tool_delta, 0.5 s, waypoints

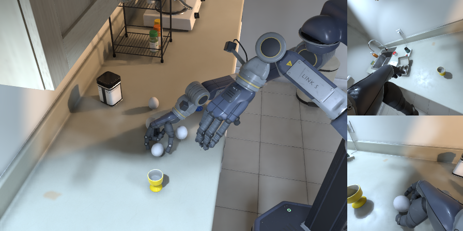R -55 927 866, -12 82 -56, -98 0 21, 37, tips 15 11 124, 15 82 125, 6 44 74, -10 40 66, -21 39 59. L 114 622 640, 0 100 0, 84 0 55, 96, tips 15 12 123, 21 -106 124, 4 -106 125, -13 -107 122, -28 -104 102. Camera 952, 0 67 75, 100 0 0

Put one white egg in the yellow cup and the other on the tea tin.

R500500500500500499488t500508500i500491500m500500500r500500499l500499500 L500500500
